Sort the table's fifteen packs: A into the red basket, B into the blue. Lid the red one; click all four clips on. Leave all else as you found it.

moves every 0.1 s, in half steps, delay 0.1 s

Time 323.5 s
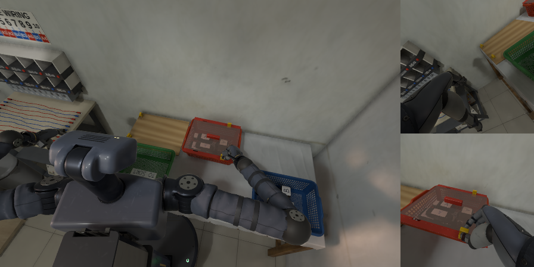C554 R541724376456587521532493594001t516536624i516559626m507545563r490543556l478542551e574649273 L338696372500600500480500402096t515512623i521394624m504394625r487393622l472396602e310635273

R499500494t501515494i503483493
Rt500510497i501488496
R500504500t500505498i500492497
R500508500t500506498
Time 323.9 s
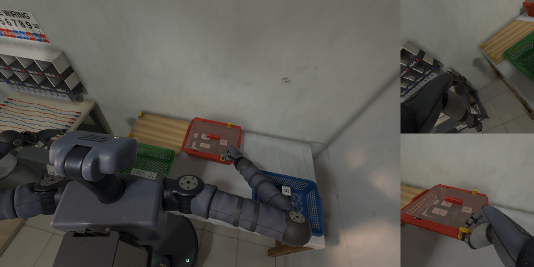C554 R541724374456587521532493594001t516536624i517559626m507545562r490543556l478542551e574648272 L338696372500600500480500402096t515512623i521394624m504394625r487393622l472396602e310635273

R500510500m499500501
R500510500i500493498
R500510500
R500512500
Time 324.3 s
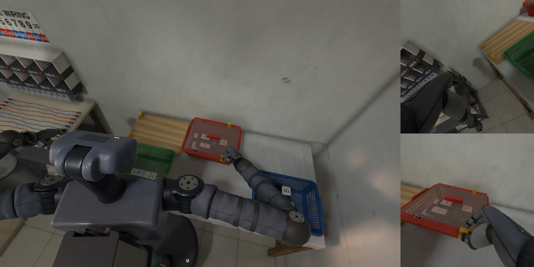C554 R541726374456587521532493594001t516536624i516559625m506545563r490543556l478542551e574650272 L338696372500600500480500402096t515512623i521394624m504394625r487393622l472396602e310635273

R500512500
R500510500
Rt500508498i501492497
Rt500509497i501490496
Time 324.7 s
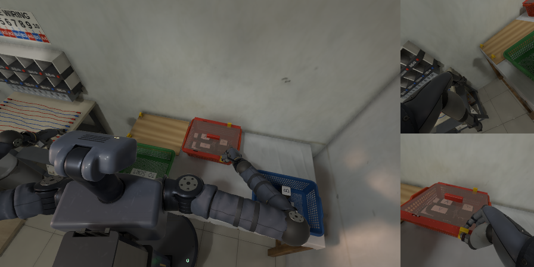C554 R541728375456587522532493594001t517536624i516559626m506545563r490543556l478542551e574651273 L338696372500600500480500402096t515512623i521394624m504394625r487393622l472396602e310635273

Rt500511497i502488496
Rt500512496i502487495
Rt501516494i503484494
R502512500t501517494i503482493m500500499
R502516500t500517494
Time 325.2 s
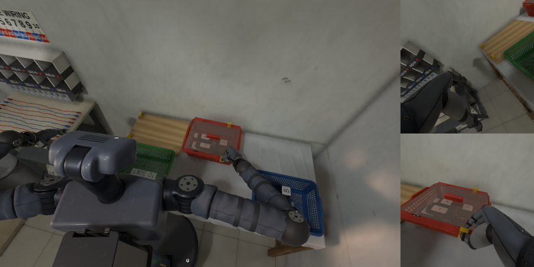C554 R541728374456587522532493594001t517536624i516559625m506545563r490543556l478542551e574651273 L338696372500600500480500402096t515512623i521394624m504394625r487393622l472396602e310635273

R502522500
R502526500
R502528502
hold
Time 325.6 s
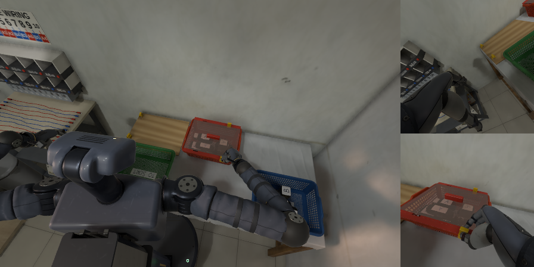C554 R541728374456587522532492594001t517536624i516559625m506545562r490543556l478542551e575652273 L337696372501600500480501402096t515512623i521394624m504394625r487393622l472396602e310634273

hold
hold
R502520502
R502512502
R502506502
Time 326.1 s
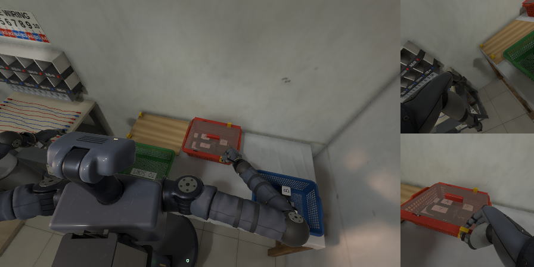C554 R541728374456587522532492595001t518536624i516559625m506545562r490543556l478542551e575652273 L337696372501600500480501402096t515512623i521394624m504394625r487393622l472396602e310635273

R502502502
hold
hold
Rt500516494
Rt499508497i502490496m500500502r500499502l500499501
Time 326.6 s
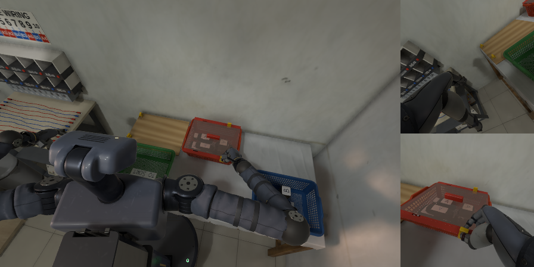C554 R541728374456587521532493595001t517536624i516559625m506545562r490543556l478542551e574651273 L338696372500600500480500402096t515512623i521394624m504394625r487393622l472396602e310635273

R502504500t498494500i500505499m500499507r500499504l500499503
Rt498483500i500516500m500498508r500498508l501497506
Rt498481501i499518501m500499508l501498507
R502500500t497481501m500500505
R500478500t499493500i499504500m500501504r500500502
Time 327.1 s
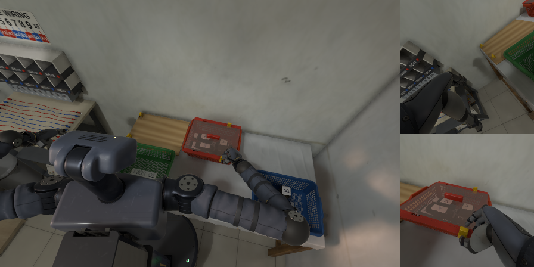C554 R541728374456587521532493594019t516523624i516572625m506543571r490540563l479539557e574651273 L338696372500600500480500402096t515512623i521394624m504394625r487393622l472396602e310635273

R496458503500498498500t500499500r500500502l500500501
R476450511499492496500t500502500m500500501
R450454524501486494500t500502500
R424472538501480494500
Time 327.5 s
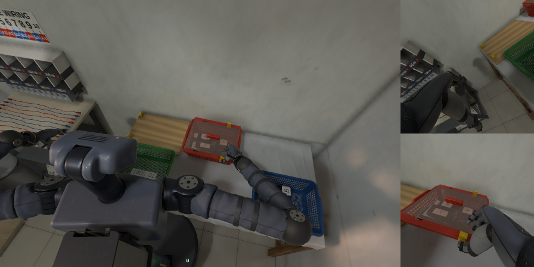C554 R539721375457588520530493595028t515516624i515576625m506544574r490540566l479539559e574647273 L338696372500600500480500402096t515512623i521394624m504394625r487393622l472396602e311635273

R410488549501476494500
R402498552500474492500
R400500551500472490500
R400500549502472489500
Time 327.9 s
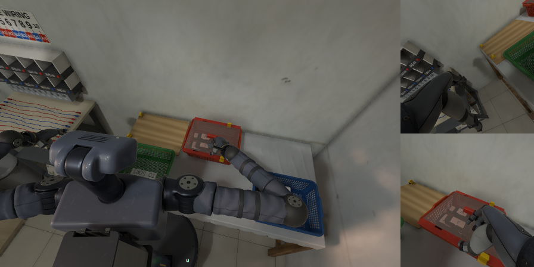C554 R521718385459590513513492599027t515517624i515576625m506543574r490540566l479539559e579654288 L338696372500600500480500402096t515512623i521394624m504394625r487393622l472396602e310635273

R400498549502470491500
R400498549502470491500
R400500549504470489500
R399500547506468489500e467526621
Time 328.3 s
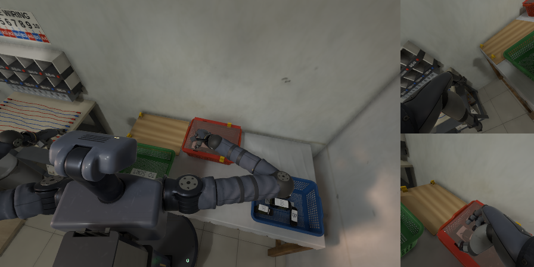C554 R500718395464593505490491599027t515517624i515576625m506543574r490540566l479539559e579663314 L338696372500600500480500402096t515512623i521394624m504394625r487393622l472396602e310635273

R399500545506468491500
R396498543506468491500
R396498539506466491500
R395498537509466492500
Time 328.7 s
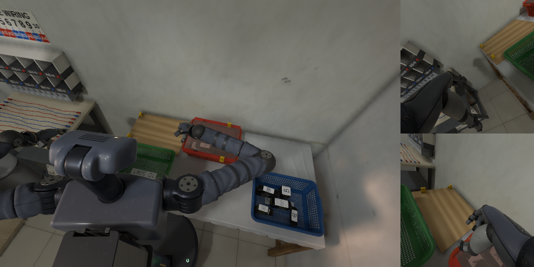C554 R478718404470596501466489593027t515517624i515576625m506543574r490540566l479539559e570669339 L338696372500600500480500402096t515512623i521394624m504394625r487393622l472396602e311634273

R395500535509468492500e429504592
R394500533509468492500e421498587
R394498531509468492500e420500577
R393500527509468494500e414498570
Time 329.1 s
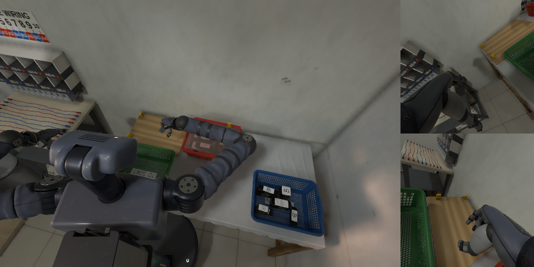C554 R455717412477597500443487581027t515517624i515576625m506543574r490540566l479539559e554670360 L338696372500600500480500402096t515512623i521394624m504394625r487393622l472396602e311635273

R393498525511468496500
R394500523511470496500
R394502521509472496500
R392506521509472496500
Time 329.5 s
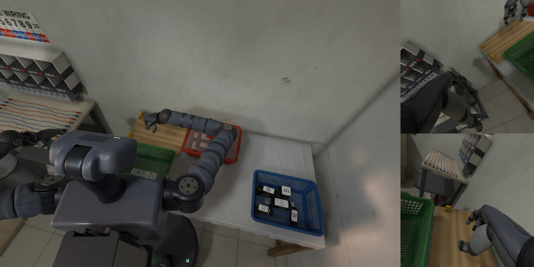C554 R432718418481598501425485564027t515517624i515576625m506543574r490540566l479539559e535669374 L338696373500600500480500402096t515512623i521394624m504394625r487393622l472396602e310635273

R394512519510472498500e397502535
R398526518510474498500
R408538518510476498500
R425554515508480500500
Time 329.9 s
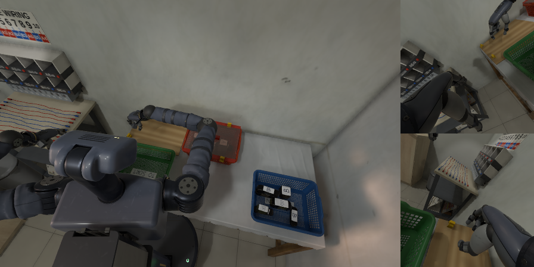C554 R409721423484599504413484546027t515517624i515576625m506543574r490540566l479539559e513671381 L338696373500600500480500402096t515512623i521394624m504394625r487393622l472396602e310635273

R447562511506486501500
R469562506504492501500
R486556503
R496546501
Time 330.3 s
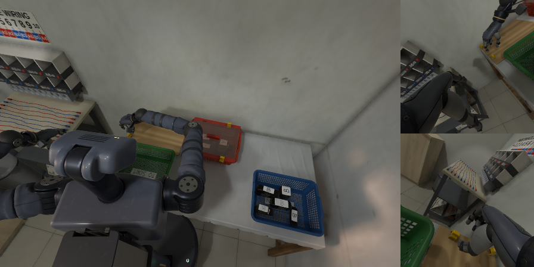C554 R397733425484599506408483535027t515517624i515576625m506543574r490540566l479539559e499679381 L338696373500600500480500402096t515512623i521394624m504394625r487393622l472396602e310635273

R500532500
R500516500
hold
R500500500
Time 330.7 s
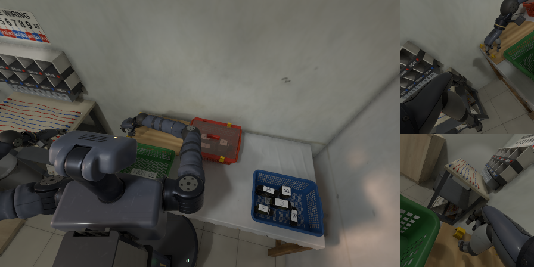C554 R396740425483598506408482535027t515517624i515576625m506543574r490540566l479539559e497683380 L338696373500600500480500402096t515512623i521394624m504394625r487393622l472396602e310635273

hold
hold
R495508503t500505500i500495500e492498500
R487516507500502500500
R487522507i500495500
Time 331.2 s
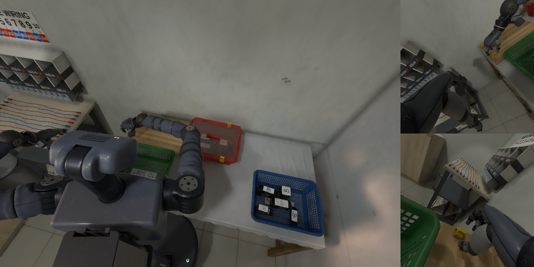C554 R395741426483598506408482535024t515520624i515574625m506543574r490540566l479539559e496683380 L338696372500600500480500402096t515512623i521394624m504394625r487393622l472396602e310635273

R493522504500502500500t500504500i500494500
R498518500t500504500
R500514500t500504500i500494500
Rt500504500i500494500
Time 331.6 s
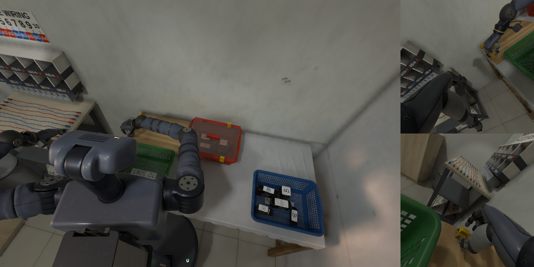C554 R394745426484598506408482536016t515525624i515568626m506543574r490540566l479539559e493686379 L338696372500600500480500402096t515512623i521394624m504394625r487393622l472396602e310635273

R500502500t500504500i500494500
Rt500504500i501494500
Rt500504500i501494500
Rt500504500i501494500
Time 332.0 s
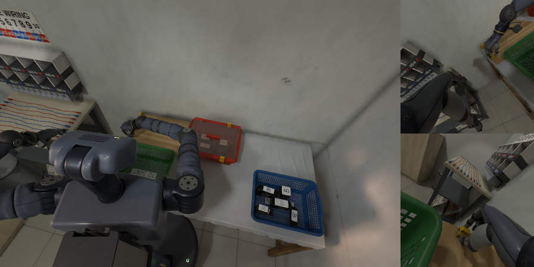C554 R393746426484598507408482536008t515529624i516561626m506543574r490540566l479539559e492686379 L338696372500600500480500402096t515512623i521394624m504394625r487393622l472396602e310635273

Rt500502499i500496499
Rt500508497i501491496m500500498r500500498l500501499
Rt501515495i502485494m500500497r500500497l501500497
Rt502517495i503485494m500500497l501501497
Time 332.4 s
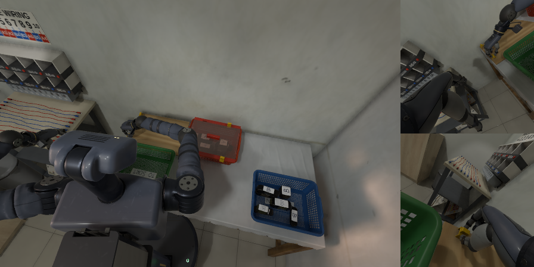C554 R393746426483598507408482536004t515531624i516557625m506544573r490540565l478539559e492686379 L338696372500600500480500402096t515512623i521394624m504394625r487393622l472396602e310635273

Rt502514496i503486494m500500497r500500497
R500498500m500500497r500500497l501500498
R500482500i502485494m500500497l500500498
R502458500m500500497r500500497l500500498
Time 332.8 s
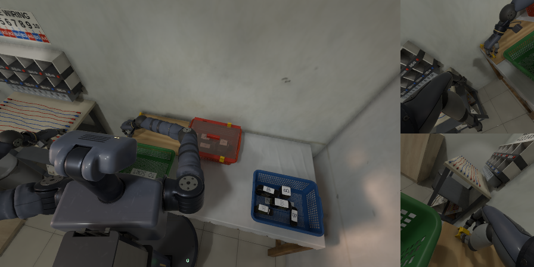C554 R393745426484598506408482536002t516534623i517557625m506544569r490540561l479540556e492686379 L338696373500600500480500402096t515512623i521394624m504394625r487393622l472396602e310635273

R507434503
R517420503m500500497r500501497l500501498e529454513
R538414507500504500500e545444513
R563420510500510498500m500500497r500501498l500501498
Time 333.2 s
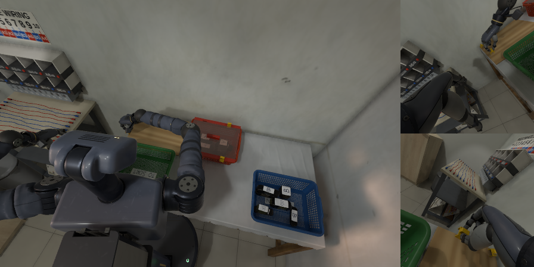C554 R396731427483598507409482536002t516534623i517557625m506544566r490541558l479540553e496679381 L338696372500600500480500402096t515512623i521394624m504394625r487393622l472396602e310635273

R584438514498520498500
R599458515498528498500m500501498r499501498l500501499
R605476518498534498500
R608488519497536496500e582476482
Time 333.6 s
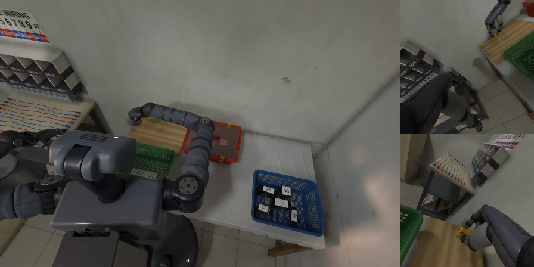C554 R415719430486599509416483551002t516533623i517557625m506544563r490542556l478541552e513670381 L338696373500600500480500402096t515512623i521394624m504394625r487393622l472396602e310634273

R605494518497536496500
R603498516497538496500
R601500517497538496500
R599500517497538496500
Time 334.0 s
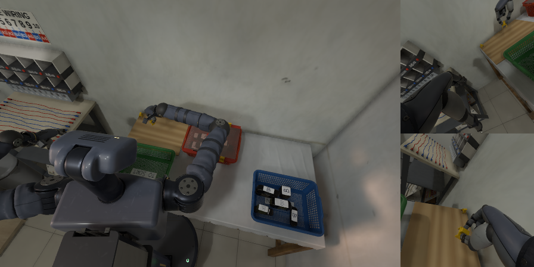C554 R438718434490599511433486573002t516533623i517557625m506545563r490542556l478542551e529667377 L338696372500600500480500402096t515512623i521394624m504394625r487393622l472396602e310635273

R597500517496538499500e552492473
R595500518496538499500
R595500518497538496500
R595502516497538496500
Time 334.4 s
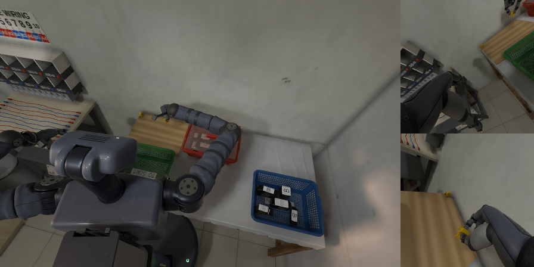C554 R459718438494599510456488589002t516533623i517557625m506545563r490542556l478542551e541666371 L338696372500600500480500402096t515512623i521394624m504394625r487393622l472396602e310635273

R597500517498538498500
R599500517496538499500e534490475
R601500517496538499500
R604498518498538498500
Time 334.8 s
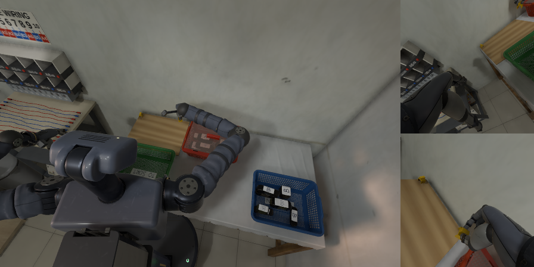C554 R480718441498600509483491598002t516533623i517557625m506545563r490542556l478542551e549665365 L338696373500600500480500402096t515512623i521394624m504394625r487393622l472396602e310635273

R606500520498538498500
R606500520498536498500
R597500517498532498500e520496480
R587502515498526498500e515492485
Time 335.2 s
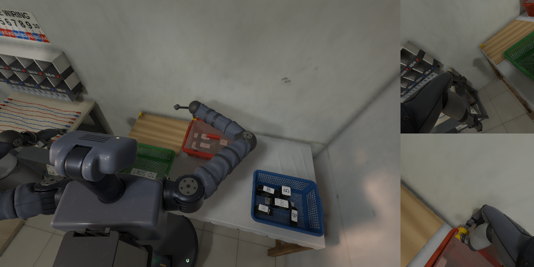C554 R503718445501600507511493599002t516533623i517557625m506545563r490542556l478542551e556665359 L338696373500600500480500402096t515512623i521394624m504394625r487393622l472396602e310635273

R570504513498520500500
R553510508498514500500
R529516504
R511520502500502500500
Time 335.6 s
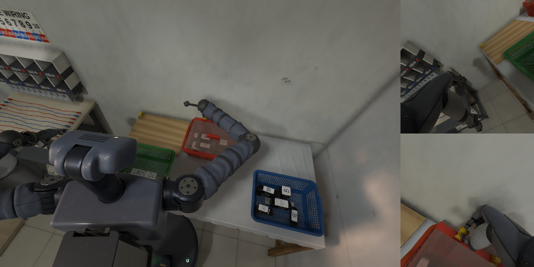C554 R517719447501600505524494597002t516533623i517557625m506545563r490542556l478542551e559665356 L338696372500600500480500402096t515512623i521394624m504394625r487393622l472396602e310634273

R502516502
hold
hold
hold
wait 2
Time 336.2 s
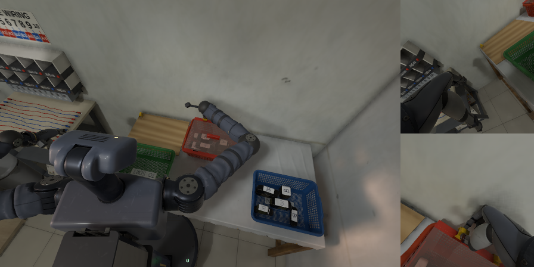C554 R517722447501600506524494597002t516533623i517557625m506545563r490542556l478542551e559666356 L338696372500600500480500402096t515512623i521394624m504394625r487393622l472396602e310634273

hold
R500502500499500496500
R500506498500500492500
R500506500500500492500
hold
R502502500
